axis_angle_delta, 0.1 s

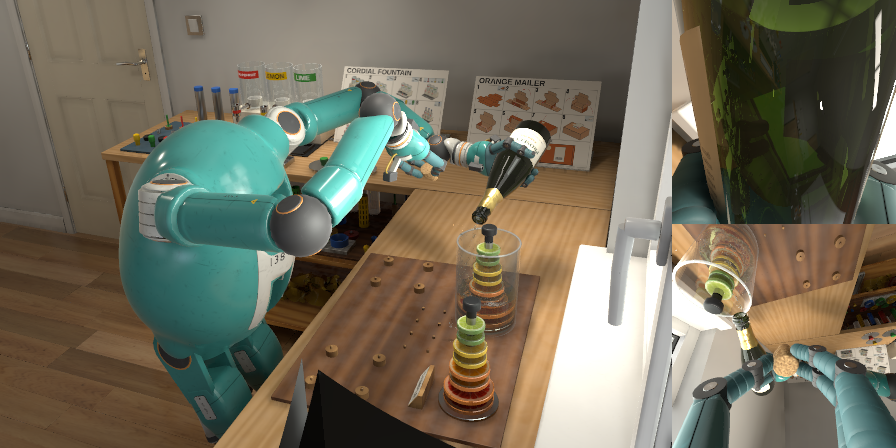R 434 112 359, 20 68 -71, -96 28 0, 18, tips 0 -18 144, 12 15 146, -12 19 146. L 624 307 306, 96 -28 0, -10 -35 93, 44, tips 0 36 143, 12 -25 143, -12 -24 143. Base. Camera 743 -1146 880, -34 83 -44, 93 35 -6

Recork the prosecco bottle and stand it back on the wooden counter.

right position: 0.0 0.0 0.1; gripper: 0.3; thumb: 0.0 2.8 -1.4; index: 0.0 -2.3 -1.1; middle: 0.0 -2.6 -1.2
left position: -0.1 0.0 0.2; rotation: 1.00 -0.01 0.00 1.1; gripper: 2.9; thumb: 0.0 -4.2 -1.6; index: 0.0 2.6 -0.7; middle: 0.0 2.5 -0.7
base: 0.0 0.0 0.0
